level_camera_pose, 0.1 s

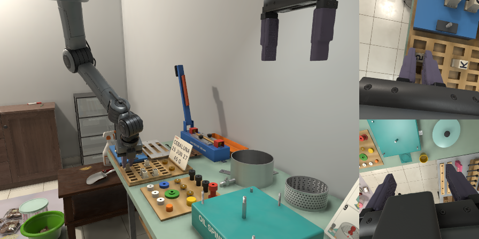R 190 -4 452, 0 100 0, 43 0 -90, 94. L -222 408 978, -21 87 45, 91 0 43, 17. Base. Camera 455, 0 23 97, 100 2 0
R548499363500600500543500410094 L445602495479587545591500543017 B500500500

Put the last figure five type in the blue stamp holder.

L445602495479587545590500543008
